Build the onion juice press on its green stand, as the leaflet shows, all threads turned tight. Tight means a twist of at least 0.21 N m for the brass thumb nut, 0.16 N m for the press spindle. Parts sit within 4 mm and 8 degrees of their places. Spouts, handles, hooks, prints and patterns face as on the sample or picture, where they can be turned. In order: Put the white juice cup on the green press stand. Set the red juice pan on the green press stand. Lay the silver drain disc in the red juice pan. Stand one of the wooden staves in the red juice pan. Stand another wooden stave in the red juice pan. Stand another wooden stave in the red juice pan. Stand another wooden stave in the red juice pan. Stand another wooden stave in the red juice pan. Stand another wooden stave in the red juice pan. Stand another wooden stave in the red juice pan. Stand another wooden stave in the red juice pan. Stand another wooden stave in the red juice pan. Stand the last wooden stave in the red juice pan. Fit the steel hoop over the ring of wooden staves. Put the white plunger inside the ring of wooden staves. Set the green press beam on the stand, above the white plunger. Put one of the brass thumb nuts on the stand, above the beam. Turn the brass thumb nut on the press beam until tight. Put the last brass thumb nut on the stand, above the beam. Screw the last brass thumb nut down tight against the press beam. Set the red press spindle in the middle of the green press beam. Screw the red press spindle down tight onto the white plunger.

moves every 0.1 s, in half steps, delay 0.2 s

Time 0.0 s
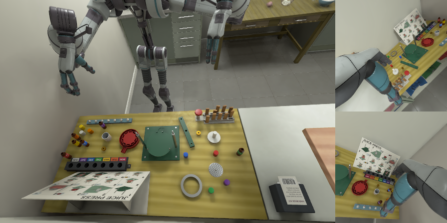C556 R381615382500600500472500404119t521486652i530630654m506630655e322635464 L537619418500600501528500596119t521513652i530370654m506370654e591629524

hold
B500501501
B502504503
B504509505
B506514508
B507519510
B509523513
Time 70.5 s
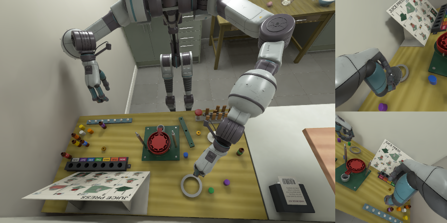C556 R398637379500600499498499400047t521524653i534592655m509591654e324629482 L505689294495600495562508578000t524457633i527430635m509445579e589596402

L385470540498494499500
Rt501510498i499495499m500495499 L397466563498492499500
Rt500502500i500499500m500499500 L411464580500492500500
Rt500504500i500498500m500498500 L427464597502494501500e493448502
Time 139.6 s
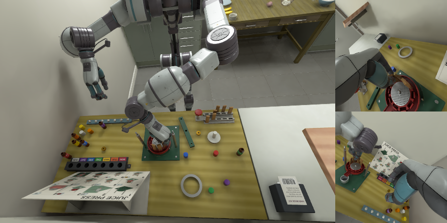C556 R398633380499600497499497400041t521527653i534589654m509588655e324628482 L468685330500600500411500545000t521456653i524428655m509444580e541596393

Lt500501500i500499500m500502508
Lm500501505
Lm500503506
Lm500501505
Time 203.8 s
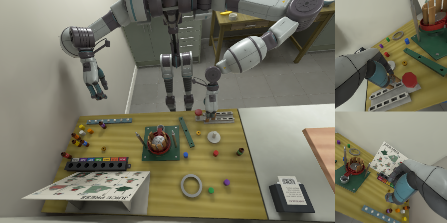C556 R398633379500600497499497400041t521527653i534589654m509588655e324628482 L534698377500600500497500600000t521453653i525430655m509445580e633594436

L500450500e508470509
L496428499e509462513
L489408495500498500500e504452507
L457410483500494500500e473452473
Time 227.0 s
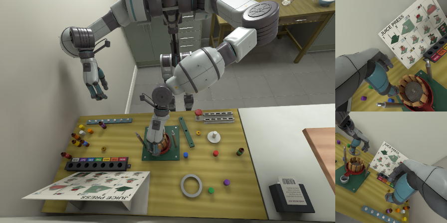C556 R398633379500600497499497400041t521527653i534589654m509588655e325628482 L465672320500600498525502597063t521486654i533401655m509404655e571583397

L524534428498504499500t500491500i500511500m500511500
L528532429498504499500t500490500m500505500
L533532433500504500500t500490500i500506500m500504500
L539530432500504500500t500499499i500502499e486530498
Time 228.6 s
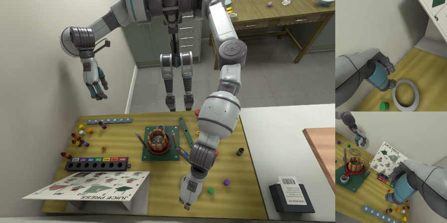C556 R398633379500600497499497400041t521527653i534589654m509588655e325628482 L497701271500600501536499593026t521466654i534419655m509419655e552616395

L500526500
hold
hold
L500502500
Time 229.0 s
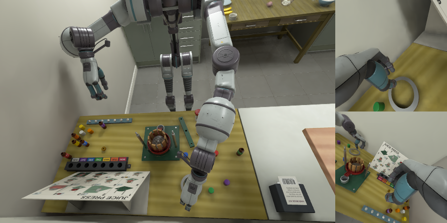C556 R398633379500600497499497400041t521527653i534589654m509588655e325628482 L497708271500600500536500593026t521466654i534419655m509419655e548621396

L498516499
L498530501
L496542501
L498542499
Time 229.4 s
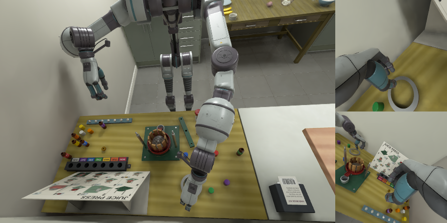C556 R398633379500600497499497400041t521527653i534589654m509588655e325628482 L497711271500600500536500593026t521466654i534419655m509419655e546623397

L498536499
L500528500499500498500
L500514500
L502506501
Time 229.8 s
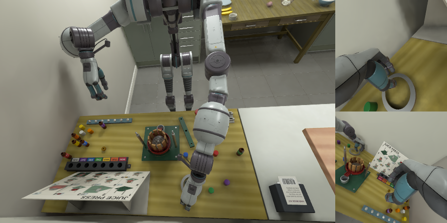C556 R398633379500600497499497400041t521527653i534589654m509588655e325628482 L496718271500600500536500593026t521466654i534419655m509419655e539629398

hold
hold
Lt500497500i500501500m500502500
Lt500494500i500505500m500505500
Lm500505500
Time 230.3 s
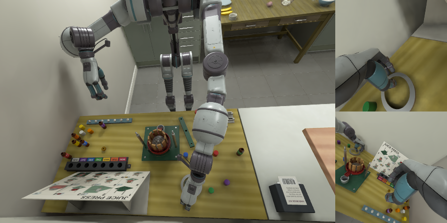C556 R398633380500600497499497400041t521527653i534589654m509588655e325628482 L496719271501600500536500593025t521465654i534419655m509419655e538629398

Lt500493500i500505500m500505500
Lt500493499i500505500m500505500
Lt500493499i500505500m500505500
Lt500493499i500505500m500506500
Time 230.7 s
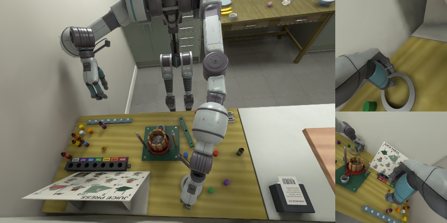C556 R398633380500600497499497400041t521527653i534589654m509588655e325628482 L496719271501600500536500593013t521459654i534425655m509426655e538629398

Lt500497500i500505500m500506500
Lt501491497i499504498m500503498
Lt502482494i498507497m499506496
Lt503475490i498509495m499509494
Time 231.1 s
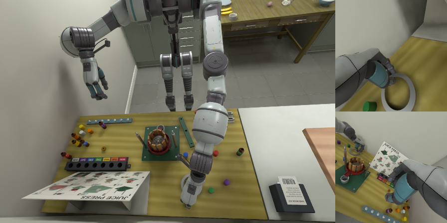C556 R398633380500600497499497400041t521527653i534589654m509588655e325628482 L496719271501600500536500593007t521457654i534429655m509430655e538629398

Lt503477491i498510496
Lt503477492i498511496m499511495
Li498512496
hold
L498500499
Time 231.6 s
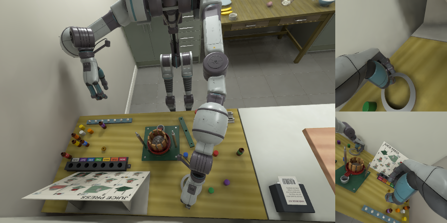C556 R398633380500600497499497400041t521527653i534589654m509588655e325628482 L496719271501600500536500593006t521455653i533429654m509430654e538629398

L498490499
L498480499
L502470499
L502466501e530472492
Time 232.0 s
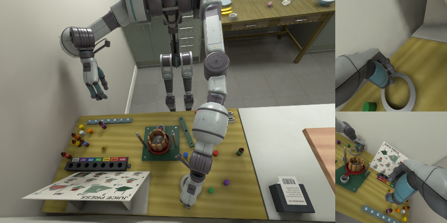C556 R398633379500600497499497400041t521527653i534589654m509588655e324628482 L496716271501600499536500593006t521455653i533429654m509430654e541627397

L499460502e531466493
L499452502e533462493
L498428501e540450491
L490408505e545436491
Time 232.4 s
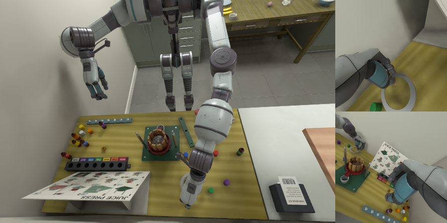C556 R398633379500600497499497400041t521527653i534589654m509588655e324628482 L496708271501600499536500593006t521455653i533429654m509430654e548620396

L464408521501494502500e538426493
L436424539501490502500
L413442553502486501500
L407452559502484499500
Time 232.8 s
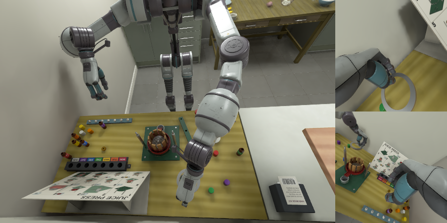C556 R398633379500600497499497400041t521527653i534589654m509588655e325628482 L489690275500600499532501595006t521455653i533429654m509430654e556606394

L408454568502484501500e489436495
L419450574500484500500
L435446585500484500500
L449444593502484501500e510438503
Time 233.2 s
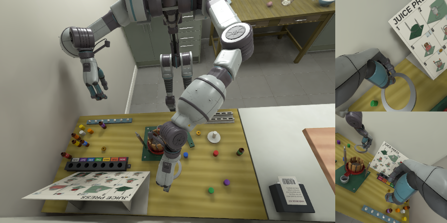C556 R398633379500600497499497400041t521527653i534589654m509588655e324628482 L470680289501600499521501598006t521455653i533429654m509430654e555592394

L463442600504484501500e517436507
L473446603504484501500e520438510
L478466600502486499500e516454509
L483492591502488499500e509474505
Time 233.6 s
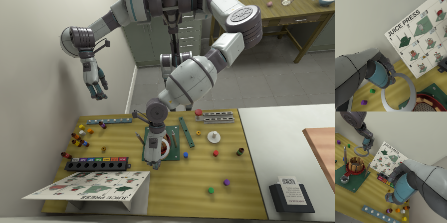C556 R398633379500600497499497400041t521527653i534589654m509588655e325628482 L462668310500600499509501600006t521455653i533429654m509430654e559578395

L489526564504492499500
L495550532504494499500
L499554510
L500538500e493516496
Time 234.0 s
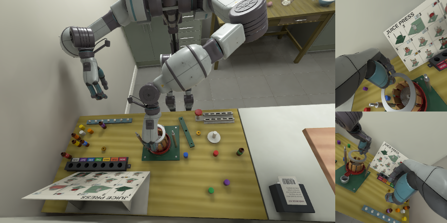C556 R398633380500600497499497400041t521527653i534589654m509588655e325628482 L459673325501600499502501600006t521455653i533429654m509430654e560577395

L500516500
hold
hold
L500500500
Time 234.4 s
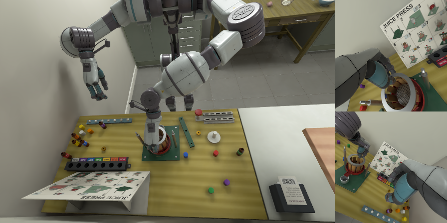C556 R398633379500600497499497400041t521527653i534589654m509588655e324628482 L459677325501600500502500600006t521455653i533429654m509430654e559580395

hold
L501506498
L501510496502500501500
L501512498
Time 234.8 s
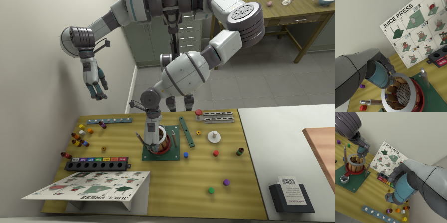C556 R398633379500600497499497400041t521527653i534589654m509588655e324628482 L459677325501600500502500600006t521455653i533429654m509430654e559580395

L501510498
L500510500
L500512500
R500500500 L500512500
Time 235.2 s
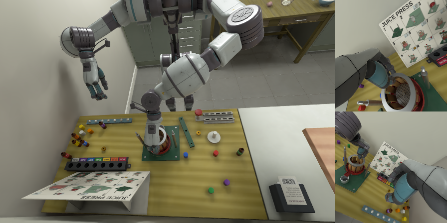C556 R398633379500600497499497400041t521527653i534589654m509588655e324628482 L459680324500600501502499600006t521455653i533429654m509430654e559582394

L500512500
L499512502
L499514502
hold
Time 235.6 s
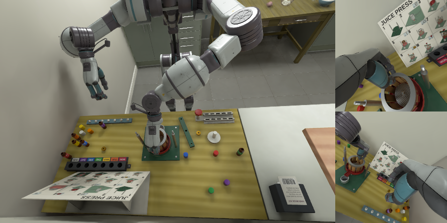C556 R398633379500600497499497400041t521527653i534589654m509588655e324628482 L459682324501600501502499600005t521455653i534429654m509430654e558583394

hold
hold
hold
L500504500t501483494i499509497m500508497
Lt500494498i500503499m500503499
